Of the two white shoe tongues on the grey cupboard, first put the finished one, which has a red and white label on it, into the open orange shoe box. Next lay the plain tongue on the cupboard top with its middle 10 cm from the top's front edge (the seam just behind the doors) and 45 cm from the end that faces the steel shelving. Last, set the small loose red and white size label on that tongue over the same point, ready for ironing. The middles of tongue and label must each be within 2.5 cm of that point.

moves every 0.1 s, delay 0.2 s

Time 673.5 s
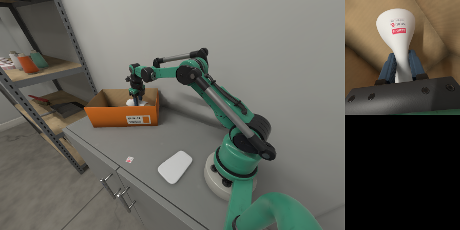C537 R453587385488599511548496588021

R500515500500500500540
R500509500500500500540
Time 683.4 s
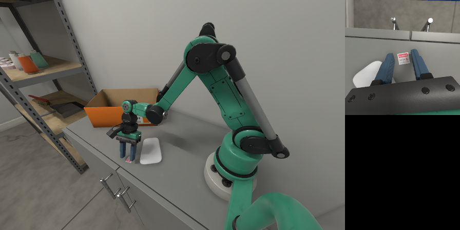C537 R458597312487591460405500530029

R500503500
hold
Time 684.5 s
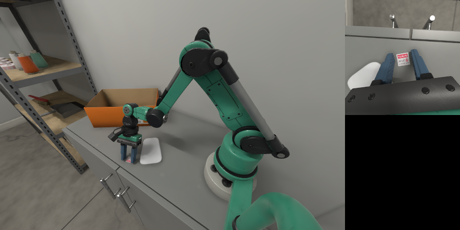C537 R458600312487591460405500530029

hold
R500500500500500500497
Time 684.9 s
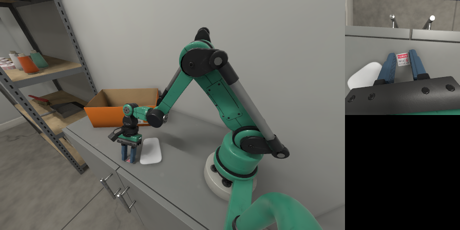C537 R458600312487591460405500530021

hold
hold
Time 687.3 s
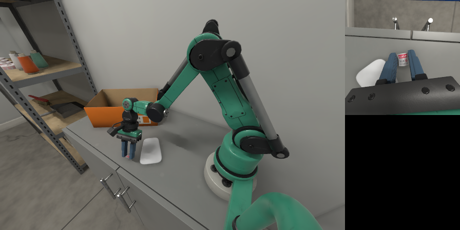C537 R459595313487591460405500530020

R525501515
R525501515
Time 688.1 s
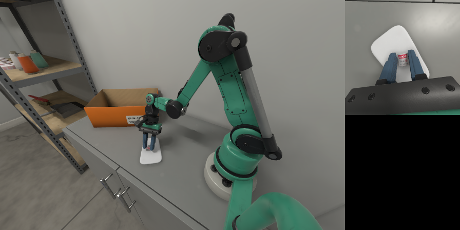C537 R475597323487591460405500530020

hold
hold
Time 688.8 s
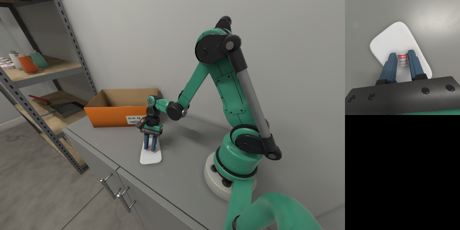C537 R476598323487591460405500530020

hold
R500500500500500500507
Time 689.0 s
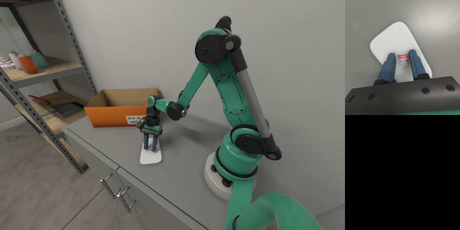C537 R476598323487591460405500530024

hold
hold
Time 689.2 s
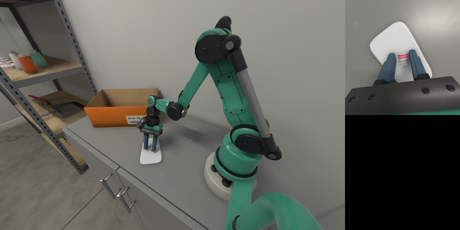C537 R476598323487591460405500530024

hold
R500498500
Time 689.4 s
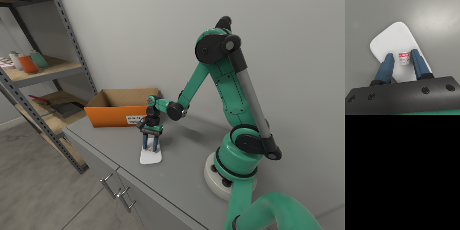C537 R476598323487591460405500530031

R500494500
R500488500500500500529
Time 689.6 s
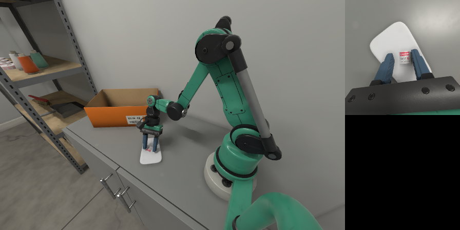C537 R476598323487591460405500530031

R500481500
R500472500
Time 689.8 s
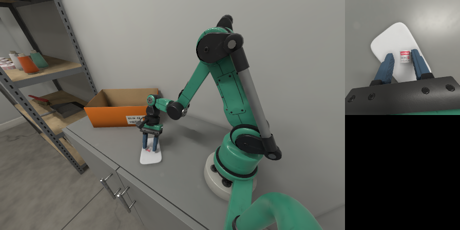C537 R476597323487591460405500530031

R500465500
R500465500
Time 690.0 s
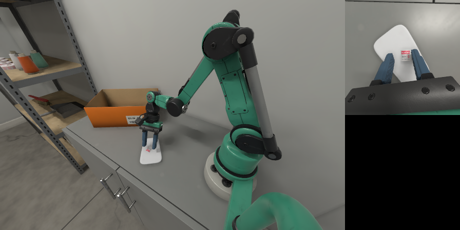C537 R476594323487591460405500530031

R500468500
R500474500
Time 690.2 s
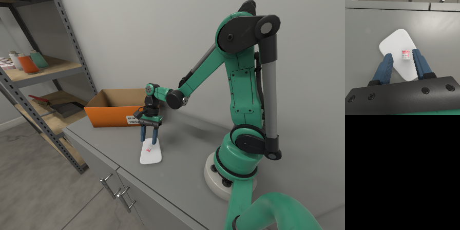C537 R476585323487591460405500530045

R499483500
R499491500
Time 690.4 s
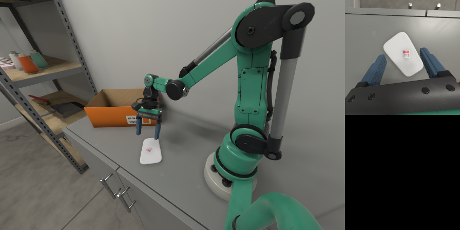C537 R476578323487591460405500530060

R500497500
hold
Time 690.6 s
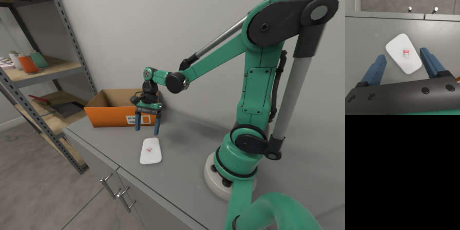C537 R476575323487591460405500530060

hold
hold
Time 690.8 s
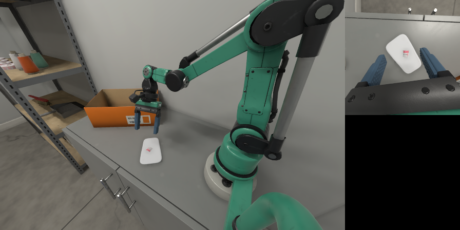C537 R476573323487591460405500530060

hold
hold
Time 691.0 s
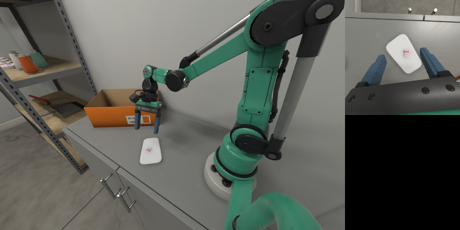C537 R476573323487591460405500530060

hold
hold
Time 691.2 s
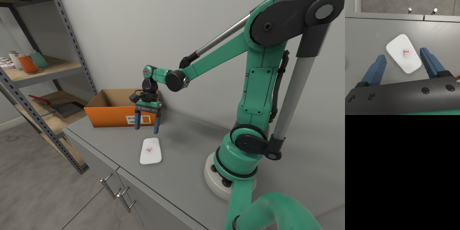C537 R476573323487591460405500530060

hold
hold
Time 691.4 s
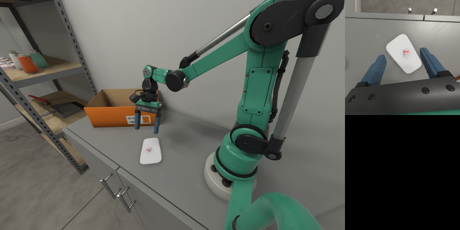C537 R476573323487591460405500530060

done
